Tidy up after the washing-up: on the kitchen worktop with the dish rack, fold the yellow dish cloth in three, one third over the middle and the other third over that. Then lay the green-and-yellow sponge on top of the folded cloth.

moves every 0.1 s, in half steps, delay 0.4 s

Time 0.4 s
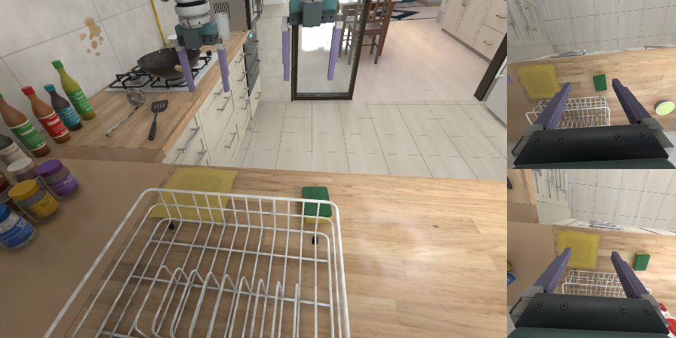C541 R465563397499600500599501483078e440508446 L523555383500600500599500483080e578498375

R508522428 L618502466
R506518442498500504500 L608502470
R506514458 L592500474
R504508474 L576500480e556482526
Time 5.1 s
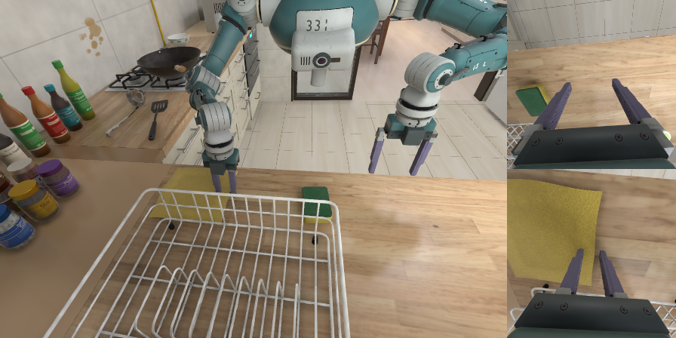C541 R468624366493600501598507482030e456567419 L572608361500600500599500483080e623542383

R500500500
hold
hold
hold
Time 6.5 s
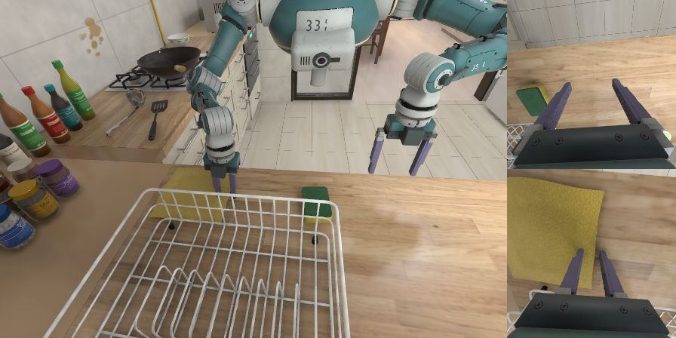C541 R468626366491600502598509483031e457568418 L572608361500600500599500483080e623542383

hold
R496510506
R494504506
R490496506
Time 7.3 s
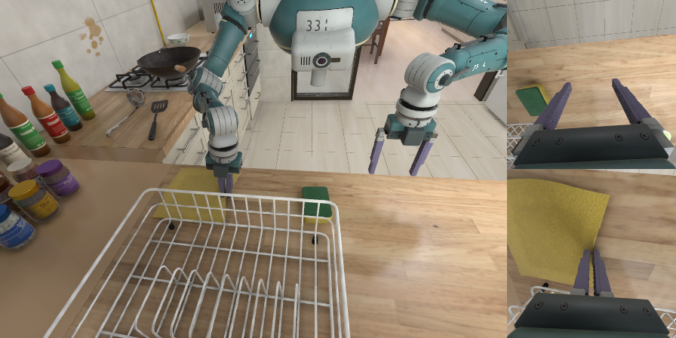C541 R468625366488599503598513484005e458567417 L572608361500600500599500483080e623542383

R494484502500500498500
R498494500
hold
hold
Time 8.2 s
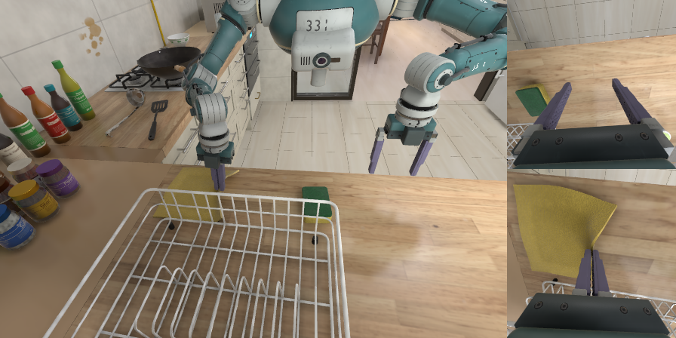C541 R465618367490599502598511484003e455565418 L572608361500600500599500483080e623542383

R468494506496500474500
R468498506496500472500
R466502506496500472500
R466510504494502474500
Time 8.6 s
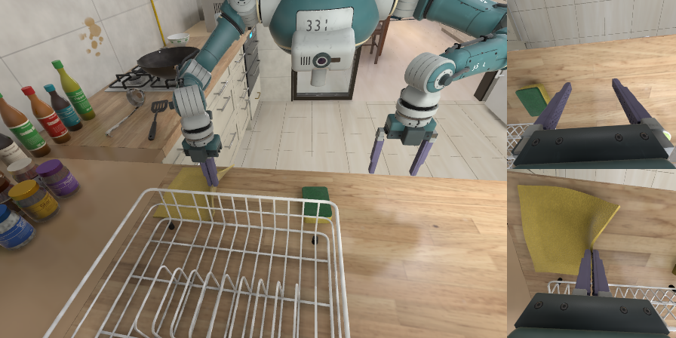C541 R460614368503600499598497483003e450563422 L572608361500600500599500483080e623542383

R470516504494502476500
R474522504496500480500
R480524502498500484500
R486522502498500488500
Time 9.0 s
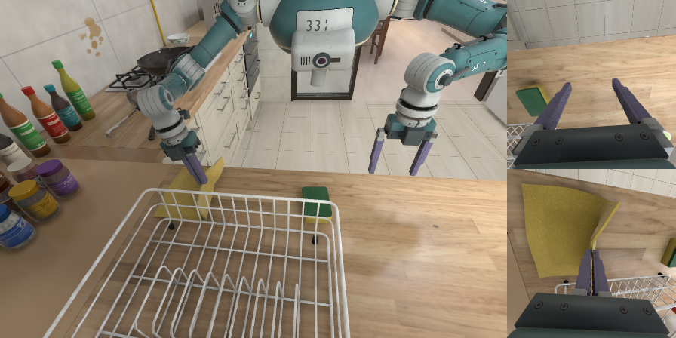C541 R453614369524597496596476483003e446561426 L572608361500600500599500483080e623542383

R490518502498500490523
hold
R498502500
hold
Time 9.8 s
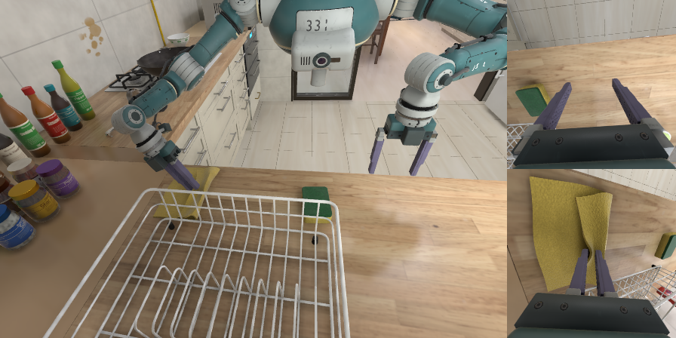C541 R446620370543590492588456484014e446559424 L572608361500600500599500483080e623542383

R480494504502500508500
R468490506502500510500
R458488508502500514500
R454492510502500520500
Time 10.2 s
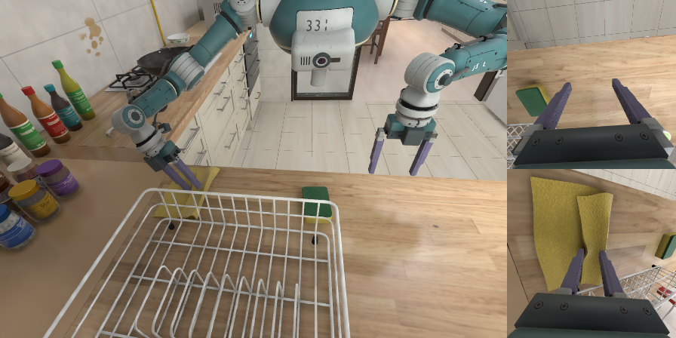C541 R446620370543590492589456484030e446559424 L572608361500600500599500483080e623542383

R452498512504500526500
R452502512506500528500
R452504514506502528500
R460504512504502524500
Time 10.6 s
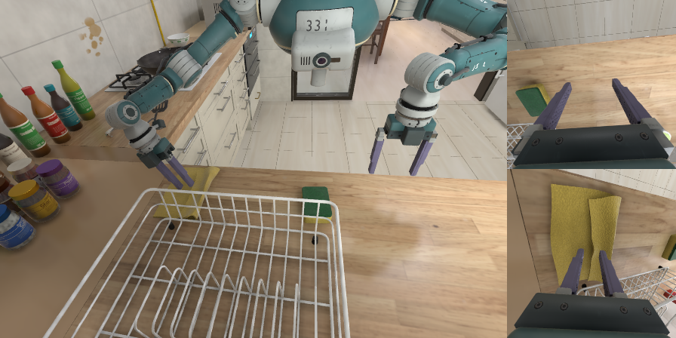C541 R441619371537592493591462484030e444557424 L572608361500600500599500483080e623542383

R468508510502500520500
R482514504502500512500
R492520504
R498514500
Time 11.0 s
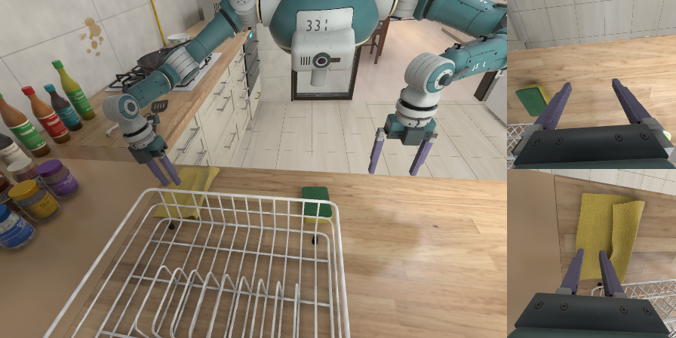C541 R430618374519598496596480482030e442556426 L572608361500600500599500483080e623542383

hold
hold
hold
R500510500500492500500
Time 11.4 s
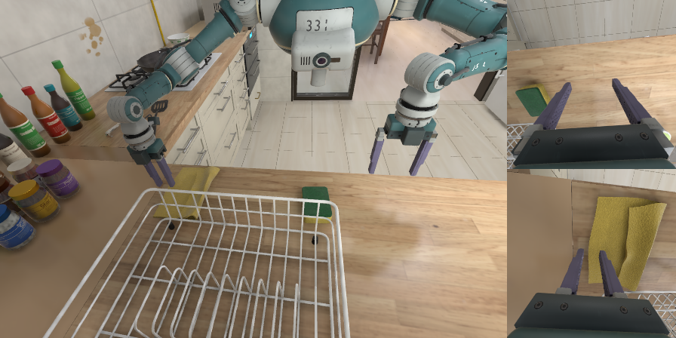C541 R424621376507600499598493481030e442556427 L572608361500600500599500483080e623542383

R500520500500486500500
R502520500498490500500
R500516500
R500512500500498500500
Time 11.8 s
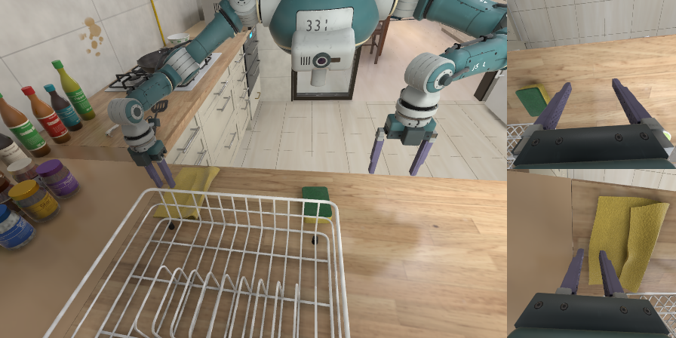C541 R424622376507600499598493482030e442557427 L572608361500600500599500483080e623542383

R500510500
hold
R502508502500500502488
R502508502500500498500
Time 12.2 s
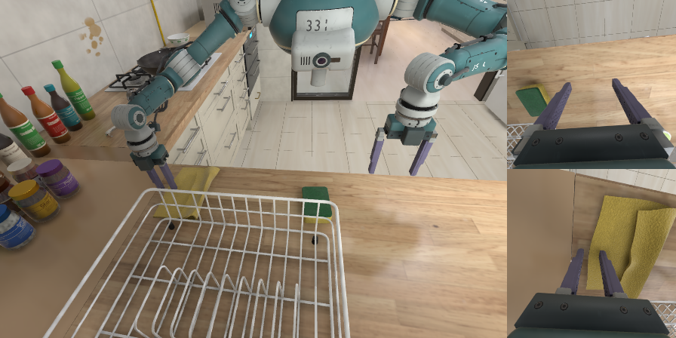C541 R424626376507600498599493488030e443558426 L572608361500600500599500483080e623542383

R502510502500500494479
R502510502500500494500
R506510500500500494475
hold
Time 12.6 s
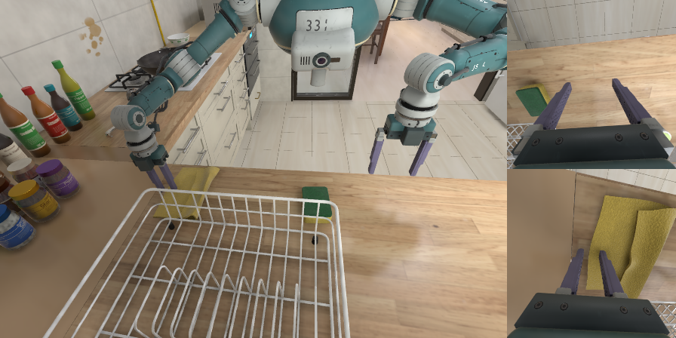C541 R424626376508600498599492489030e444558426 L572608361500600500599500483080e623542383

hold
hold
R506510504
R510504504
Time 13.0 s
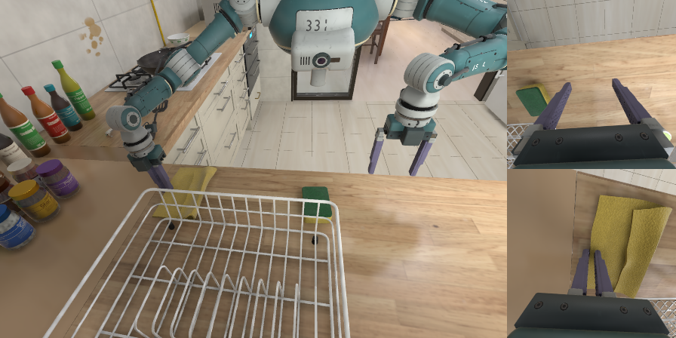C541 R424626375512599498599488489008e444557424 L572608361500600500599500483080e623542383

R514494504
R516484502502500502500
R516476502
R516474500502500502500
R512478500
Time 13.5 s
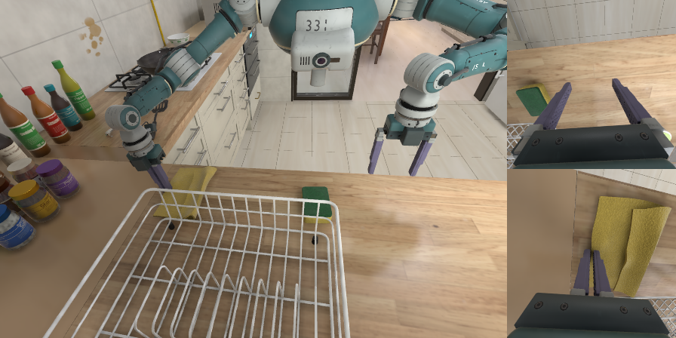C541 R424625375512599498599488489005e444557425 L572608361500600500599500483080e623542383

R506486500500500502500
hold
hold
R500500500
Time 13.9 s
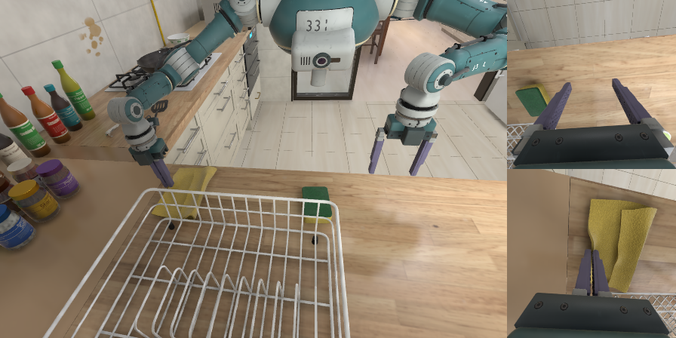C541 R427620375510599499599490489003e442557427 L572608361500600500599500483080e623542383

R502498500
R510492498500500504500
R520482498500500510500
R532474498502500514500
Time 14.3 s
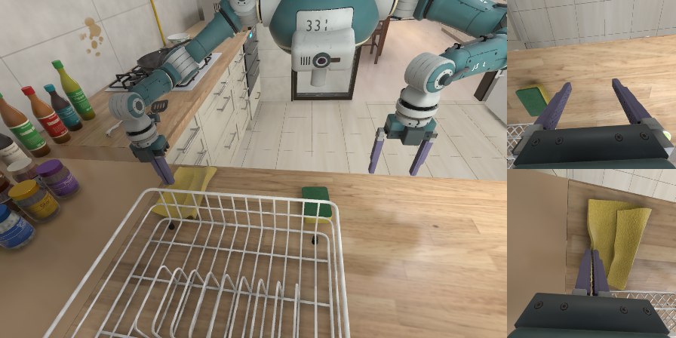C541 R428618375509600499599490489003e442556428 L572608361500600500599500483080e623542383

R540472496504500516500
R544476494504500522500
R544484496504500526500
R546494496504500530500
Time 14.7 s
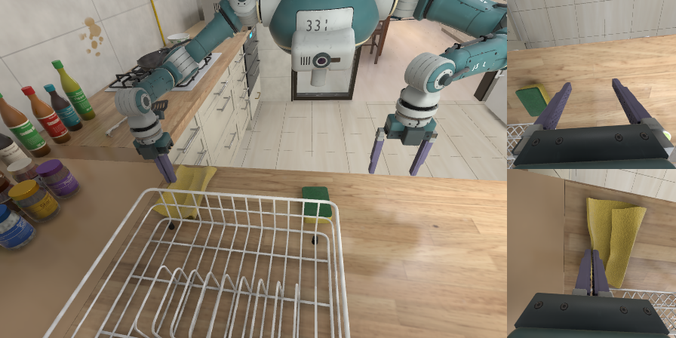C541 R431616375504600499599496489003e441556429 L572608361500600500599500483080e623542383

R546502496502500530500
R544510496502500530500
R540516496502500526500
R536520494502500522500
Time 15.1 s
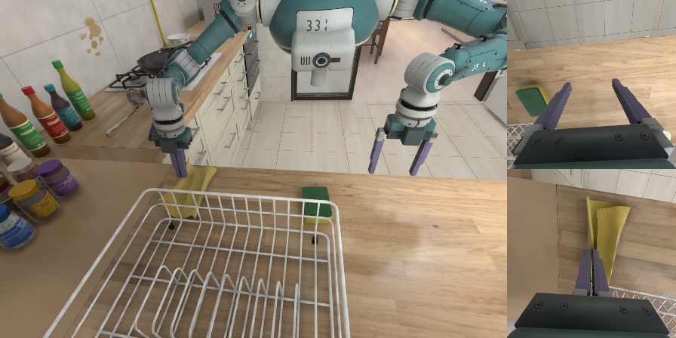C541 R440611374487599502598514489003e443558428 L572608361500600500599500483080e623542383

R530522496502500518500
R522520498502500514500
R516516498500500510523
hold
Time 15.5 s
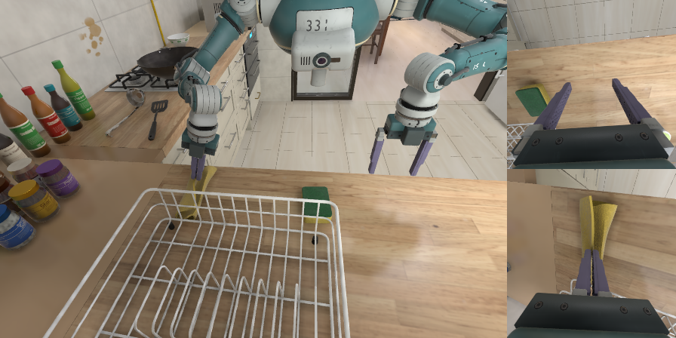C541 R450613373466594503593534489003e449563423 L572608361500600500599500483080e623542383

R502502500500500502500
hold
hold
hold
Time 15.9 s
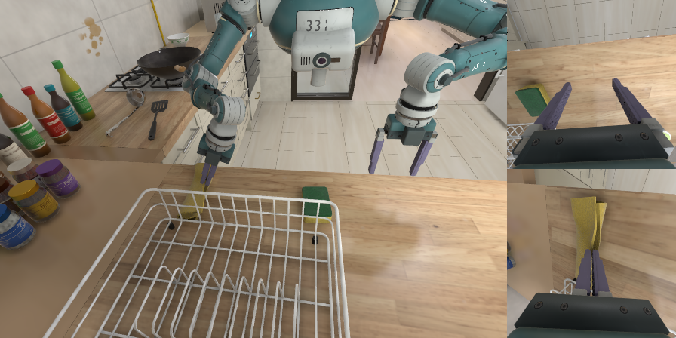C541 R454617372457590504590543489003e455566419 L572608361500600500599500483080e623542383

hold
hold
R502500500
R512496500500500496500
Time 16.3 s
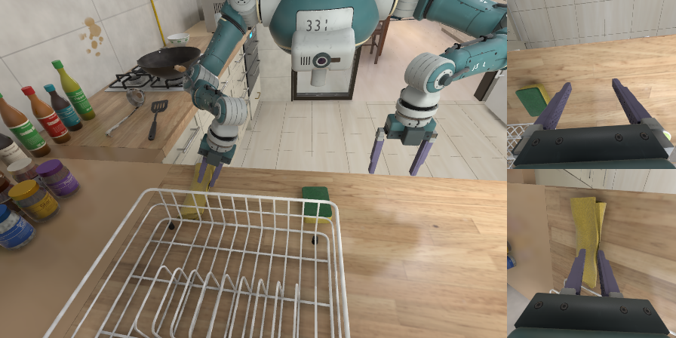C541 R454617372457590504590543489026e455566419 L572608361500600500599500483080e623542383

R522490498500500492503
R532476496500500488500e496486488
R542460494498500486509e486470478
R552452488498500486500e488456464
R566452482500500488513e500452452
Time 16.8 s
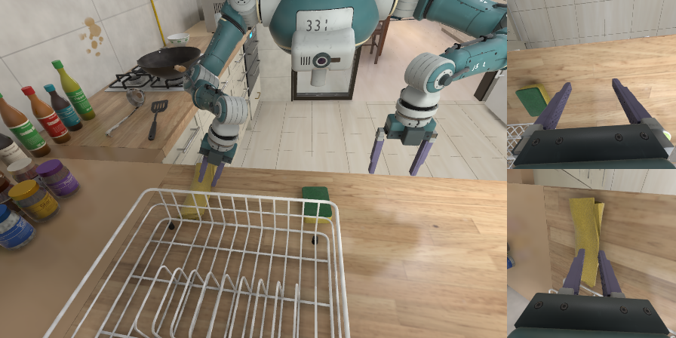C541 R456617372459591504590541489026e455566419 L572608361500600500599500483080e623542383

R586466474500500486500e520458444
R604484468500500482518e536466444
R608492466500498480500e544468448
R608490466498498482519e548466450
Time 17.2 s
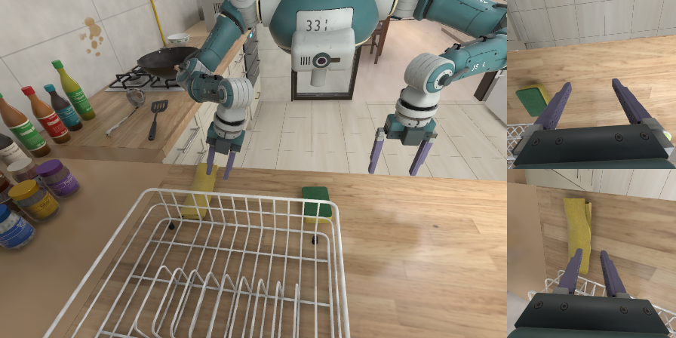C541 R466608370467595503594533489039e454561414 L572608361500600500599500483080e623542383

R608490466498500482500e552468456
R610492466498500480510e562478462
R610492466498498480500e568488470
R604494468498498482500
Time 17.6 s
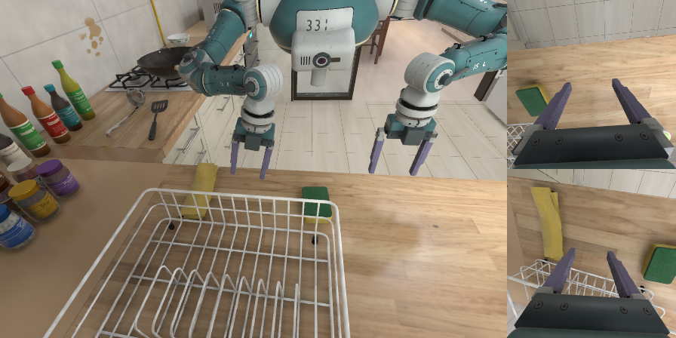C541 R488604363479598502597521490066e460553402 L572608361500600500599500483080e623542383

R586504474498498486500
R570516480498498488500
R552524486498500492500
R538522490498500494500
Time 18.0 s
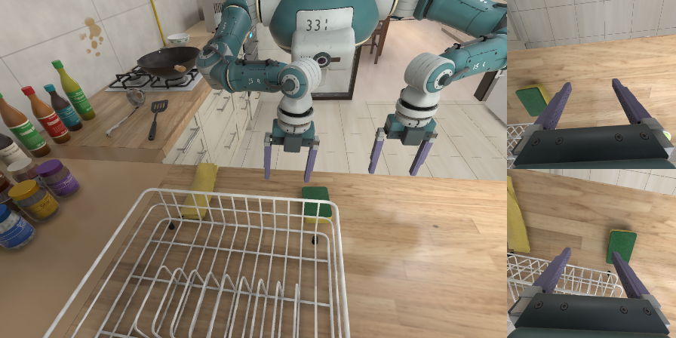C541 R511602355492600501599508490080e474547393 L572608361500600500599500483080e623542383

R520512496
R504504498
hold
hold
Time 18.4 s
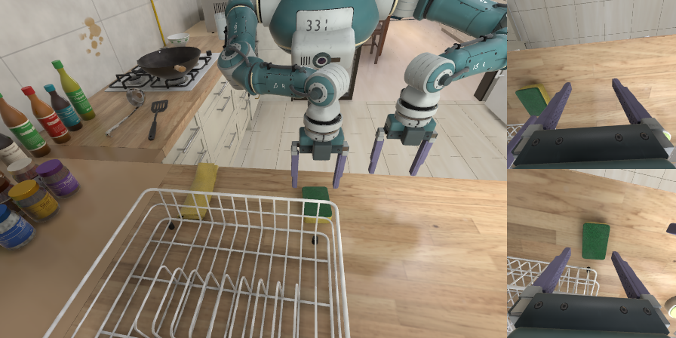C541 R525606351499600501600501491080e486547391 L572608361500600500599500483080e623542383

R500516502500498500500
R500534502
R500548504500498500500
R498554502
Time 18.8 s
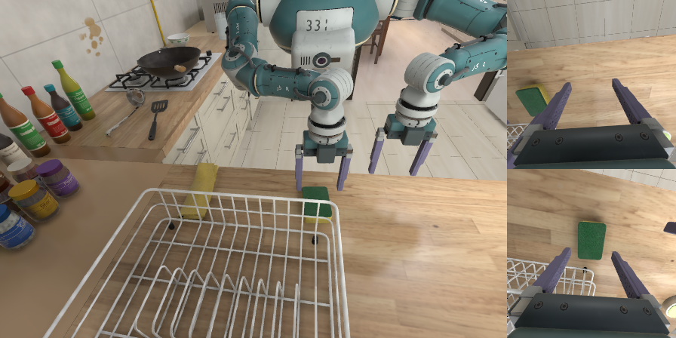C541 R527607350500600500600500491080e488548391 L572608361500600500599500483080e623542383

R498552502500498500500
R500542502500498500490
R500532500
R500524500
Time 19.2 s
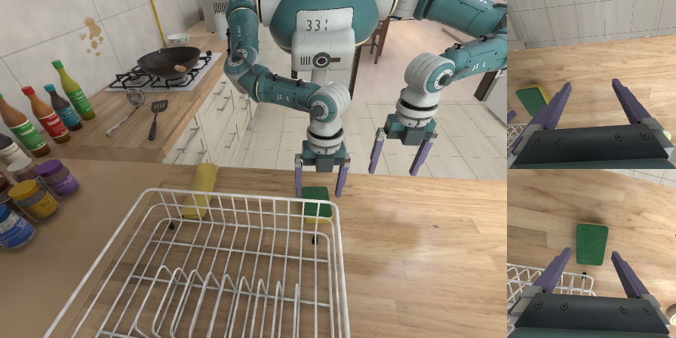C541 R527615351500600500600500492080e489551392 L572608361500600500599500483080e623542383

R500512500
hold
hold
R500500500500500500482
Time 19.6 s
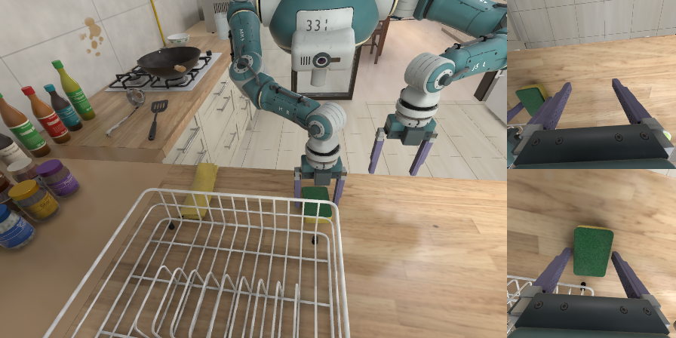C541 R526623351500600500600500493080e491554394 L572608361500600500599500483080e623542383

hold
hold
R500500500500500500497
hold
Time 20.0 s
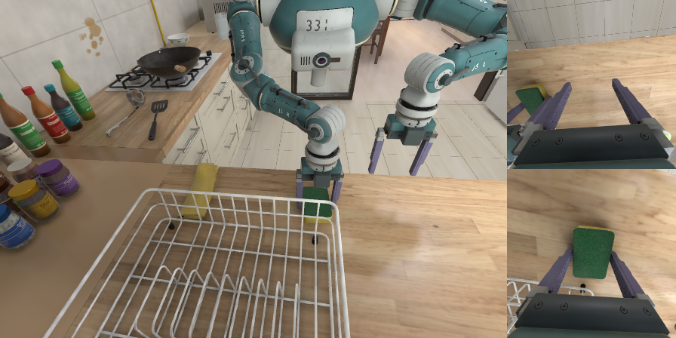C541 R526624351500600500600500493066e492555394 L572608361500600500599500483080e623542383

hold
R500492500
R500486500
R500490500
hold
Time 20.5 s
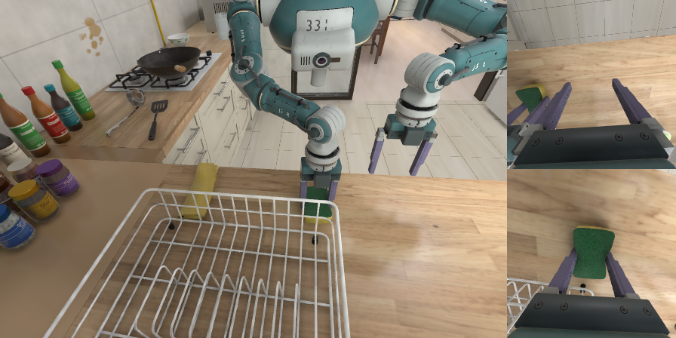C541 R526624351500600500600500493052e492555394 L572608361500600500599500483080e623542383

hold
R500494500
R500482500
R500464498
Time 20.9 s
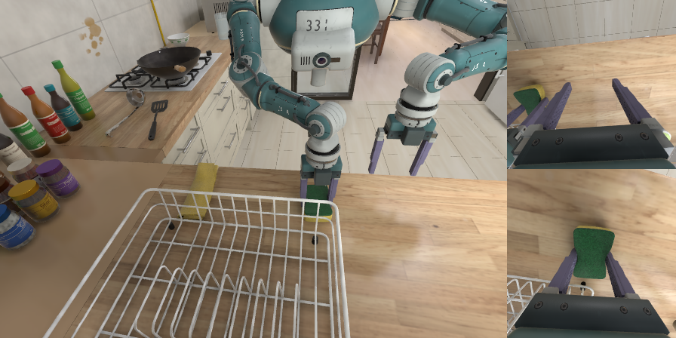C541 R526622351500600500600500493052e491554394 L572608361500600500599500483080e623542383

R500448498500502500500
R500446500
R500458500
R500478500
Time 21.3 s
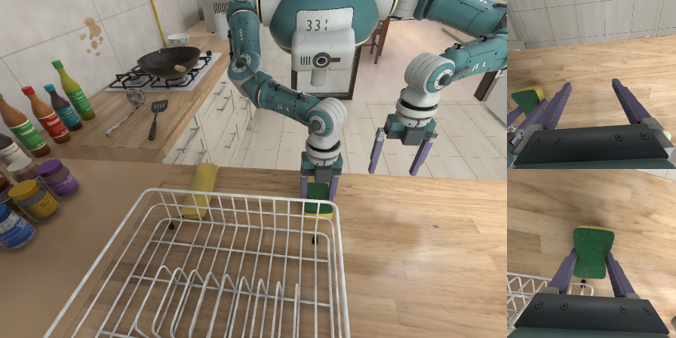C541 R526620351500600500600500493052e491554393 L572608361500600500599500483080e623542383

hold
R500500502
hold
R500500500
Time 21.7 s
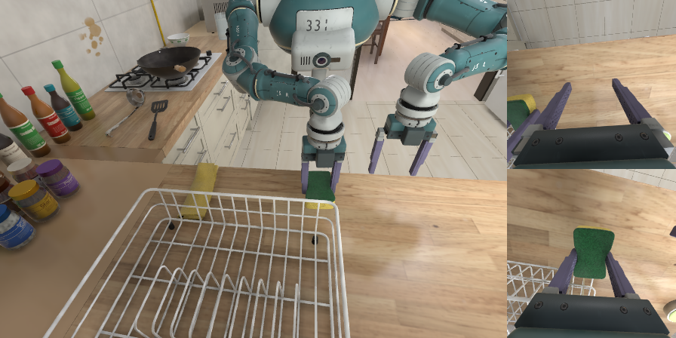C541 R526609351500600500600500492052e488550392 L572608361500600500599500483080e623542383

R496500500
R476498506
R452496512500502500500
R426496518
R408494522500504500500
R394494526
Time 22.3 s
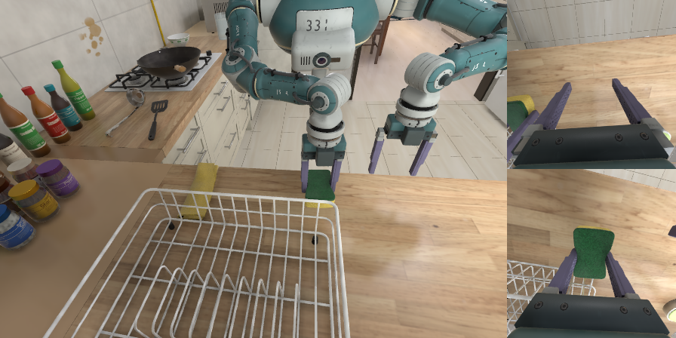C541 R526609351500600500600500492052e488550392 L572608361500600500599500483080e623542383

R386492526502504502500e406494540
R386492526502504502500e412488546
R386492526500504500500e418486552
R386494528500504500500
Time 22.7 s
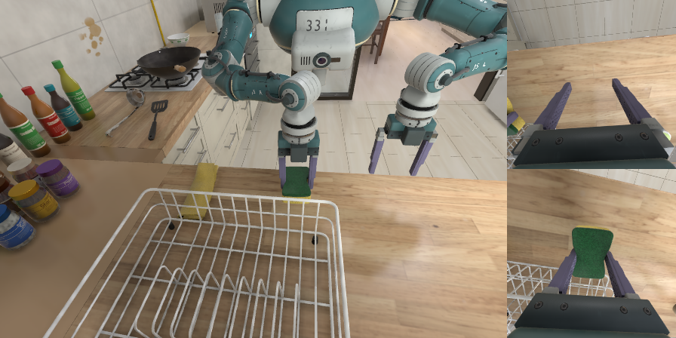C541 R512608355500600499600500490052e473552395 L572608361500600500599500483080e623542383

R384492528502506502500
R388492526
R392494524500504500500
R408506522500500500500
